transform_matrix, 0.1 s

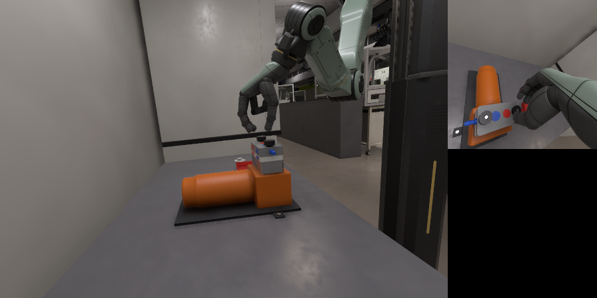R 445 397 208, -1 0 -100, 93 -36 -1, 31, tips 19 31 148, 31 81 150, 8 82 150, -14 48 79. Camera 391 964 260, 27 -94 -19, -96 -26 -10
matrix: 0.358 0.934 -0.008 0.445 0.934 -0.358 -0.002 0.397 -0.004 -0.007 -1.000 0.208; gripper: 0.031; thumb: 0.019 0.031 0.148; index: 0.031 0.081 0.150; middle: 0.008 0.082 0.150; ring: -0.014 0.048 0.079

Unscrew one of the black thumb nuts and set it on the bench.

matrix: 0.346 0.938 -0.008 0.441 0.938 -0.346 -0.002 0.393 -0.005 -0.007 -1.000 0.189; gripper: 0.032; thumb: 0.020 0.031 0.148; index: 0.031 0.082 0.150; ring: -0.013 0.048 0.080
